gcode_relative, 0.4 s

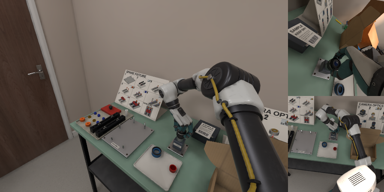R 434 -477 976, 0 0 -100, -97 -25 0, 38, tips 14 20 124, 24 74 125, 6 73 125, -9 41 57, -21 40 52. Base. Camera 114 -51 1418, 76 -46 -45, -50 -86 4

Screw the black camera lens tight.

G91 G1 X0.7 Y0.2 Z-0.1 A0.2 B-0.3 C-46.5 S23.4
M100 (ring) -0.9 0.7 -0.4
M100 (little) -0.4 0.9 -0.7
